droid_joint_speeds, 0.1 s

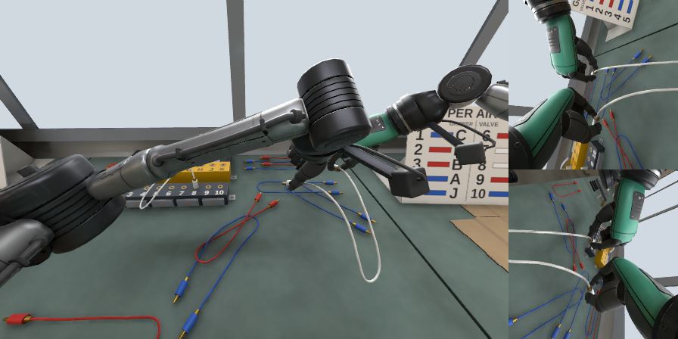R joints 115 72 -88 107 117 -61 -61, 533 -215 185, 38 1 -92, 5 100 3, 3, tips 15 33 124, 16 59 126, 7 45 64, -10 42 57, -22 42 51. L joints 97 6 -69 104 46 -101 38, 478 -106 188, 23 28 -93, -78 62 -1, 3, tips 15 -33 124, 16 -58 125, 7 -44 64, -10 -43 57, -22 -42 52. Torso joints 168. Base. Camera 192 -4 425, 81 -4 -58, -4 -100 1

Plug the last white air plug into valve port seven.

[0.31, -0.26, -0.03, -0.15, -0.15, -0.24, 1.43, 1.00, 0.000, 0.000, 0.000, 0.000, 0.000, 0.000, 0.000, 0.000, 0.000, 0.000, 0.000, 0.000, 0.000, 0.000, 0.000, 0.32, 0.28, 0.08, -0.12, 0.60, 0.26, 0.50, 1.00, 0.000, 0.000, 0.000, 0.000, 0.000, 0.000, 0.000, 0.000, 0.000, 0.000, 0.000, 0.000, 0.000, 0.000, 0.000, 0.001, 0.000, 0.000, 0.00]
